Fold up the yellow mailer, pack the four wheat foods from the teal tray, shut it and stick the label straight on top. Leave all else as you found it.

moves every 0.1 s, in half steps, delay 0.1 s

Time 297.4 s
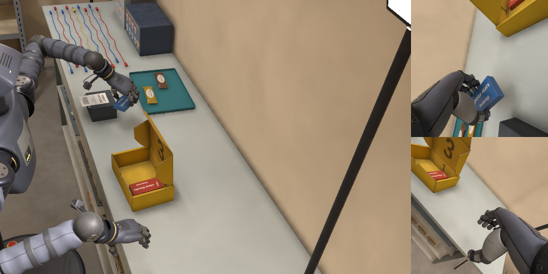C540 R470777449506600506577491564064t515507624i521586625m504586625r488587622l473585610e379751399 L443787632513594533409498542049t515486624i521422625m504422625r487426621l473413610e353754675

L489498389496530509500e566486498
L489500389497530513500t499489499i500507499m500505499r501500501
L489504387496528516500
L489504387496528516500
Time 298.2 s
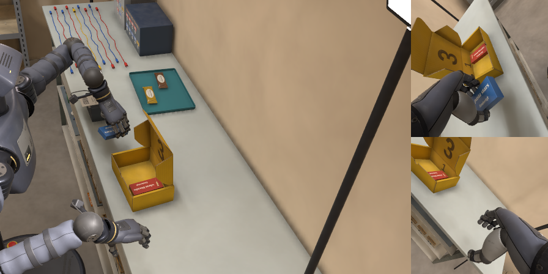C540 R470777449506600506577491564064t515507624i521586625m504586625r488587622l473585610e379752399 L440788584508597524437486577049t514486624i521422625m504422625r488426622l473413610e393748665

L532506408496528480500
L543506417496526472500
L554506426496524472500
L568506445496518480500t501488499r500501500
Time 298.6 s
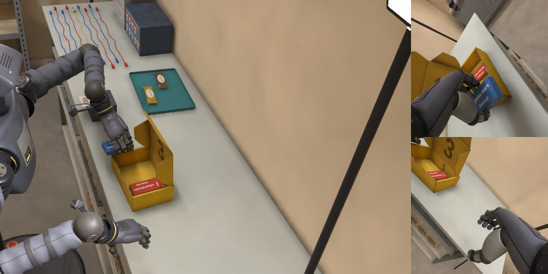C540 R470777449506600506577491564064t515507624i521586625m504586625r488587622l473585610e379752399 L449789565528594519452497588049t514486624i521422625m504422625r488426622l473413610e407749655

L580508467497510488500
L579522486
L565540496
L538560502
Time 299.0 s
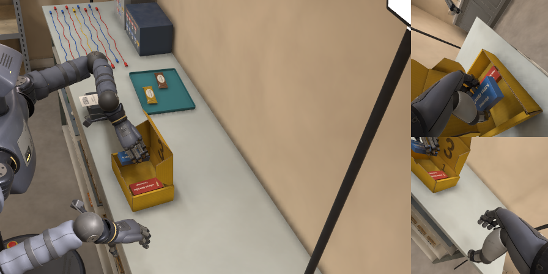C540 R470777449506600506577491564064t515507624i521586625m504586625r488587622l473585610e379752399 L465794560533593516456500590049t515486624i521422625m504422625r488426622l473413610e414754650

L514574504e499534498
L501572504
L499560502
L498546501
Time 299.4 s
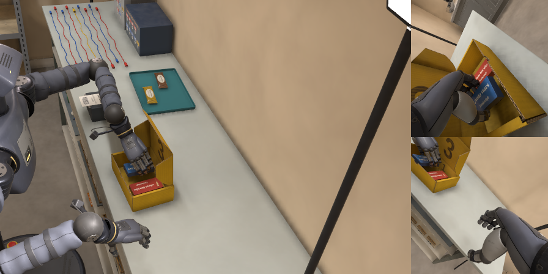C540 R470777449506600506577491564064t515507624i521586625m504586625r488587622l473585610e379752399 L467807560533593516456500590049t515486624i521422625m504422625r488426622l473412610e414759649

L498532501t501491499i500505500m500504499
L498516501t500497500i500502500m500501500l500499500
Lt500501500i500499500m500499500r500499500
L501502502t499502500i500498500m500498500r500497500l500498499
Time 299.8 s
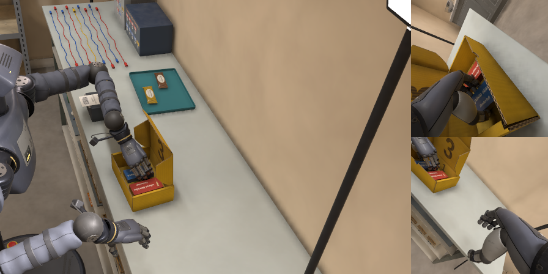C540 R469777449506600506577491564064t515507624i521586625m504586625r488587622l473585610e379752399 L466812560534593516456501590051t515487624i521421625m504421626r488426622l473412610e413764650

Lt500503500i500497500m500497500r500496500l500497499
Lt500504500i500496500m500496500r500494501l500496499
Lt500504500i500495500m500494500r500487500l500496499
Lm500494500r500490500
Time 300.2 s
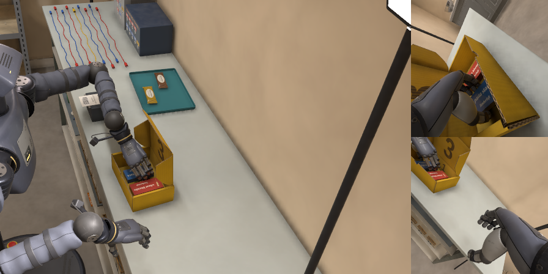C540 R470777449506600506577491564064t515507624i521586625m504586625r488587622l473585610e379752399 L467813560534593516456501590058t515491624i521418625m504418626r488421622l473408608e413764650

Lm500495500r500494500l500501500
Ll500503501
Lr500501500l500504501
Lm501499499
hold
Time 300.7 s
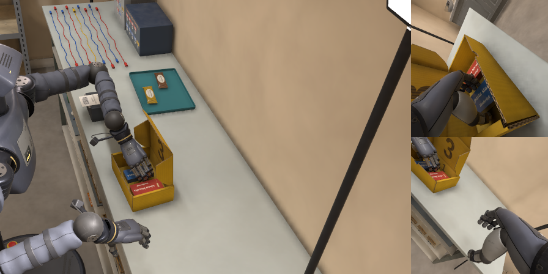C540 R470777449506600506577491564064t515507624i521586625m504586625r488587622l473585610e379752399 L467813560533593516456500590064t515493624i521415625m504413625r488413622l473411609e413764650

hold
L500480500
L500460500
L498440499m500501501
L493430498m499502501
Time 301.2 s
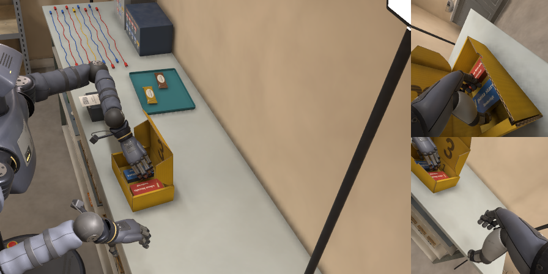C540 R470777449506600506577491564064t515507624i521586625m504586625r488587622l473585610e379752399 L467809560533593516456500590064t515493624i521415625m505412625r488414622l473412609e413762650

L484420501
L466420503e491448507
Re499498502 L438440509
L419466517501498502500t500496500i500503500m500503500r500503500l500504500
